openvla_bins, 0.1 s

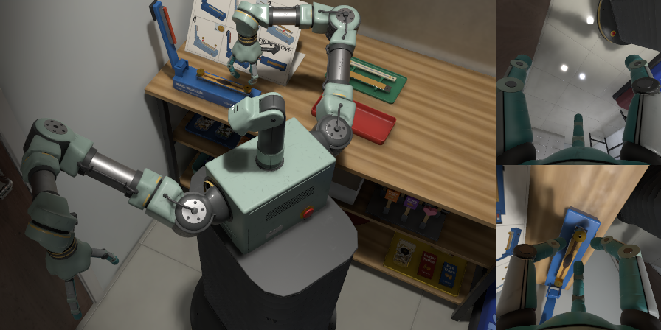R -4 -297 1784, -2 59 80, -55 67 -50, 44, tips 0 -30 146, 26 15 146, -26 15 146. L -376 257 1219, -1 59 80, 82 -45 34, 142, tips 0 82 147, 71 -41 147, -71 -41 147. Camera 2187, 1 -59 -80

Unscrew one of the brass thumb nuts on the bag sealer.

129 130 130 127 141 141 78 128 128 128 128 128 128 128 128 128 128 128 128 128 128 128 255 128 128 128 128 128 128 128 128 128
